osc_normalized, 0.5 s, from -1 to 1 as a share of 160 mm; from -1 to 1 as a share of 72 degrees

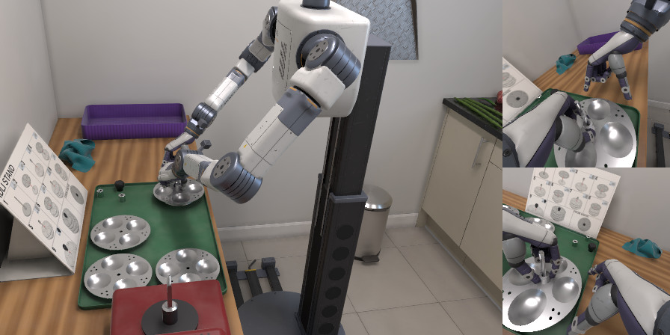R 405 -251 57, 0 36 -93, 100 2 1, 71, tips 15 -12 123, 15 103 124, 6 43 74, -10 40 66, -21 39 59. L 405 -155 51, -19 -31 -93, -72 69 -8, 7, tips 15 -32 124, 15 -62 125, 6 -45 62, -10 -43 56, -22 -42 51. Base. Camera 466 1201 862, -20 -86 -48, -98 19 6

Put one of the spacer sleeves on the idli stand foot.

[0.000, 0.000, 0.000, 0.000, 0.000, 0.000, -0.46, 0.000, 0.000, 0.000, 0.000, 0.000, 0.000, 0.000, 0.000, 0.000, 0.000, 0.000, 0.000, 0.000, 0.000, 0.000, 0.000, 0.000, 0.000, 0.000, 0.000, 0.000, 0.54, -0.002, 0.091, 0.008, -0.004, -0.092, 0.008, 0.000, 0.013, 0.033, 0.001, 0.015, 0.027, 0.000, 0.013, 0.023, 0.000, 0.000, 0.000]
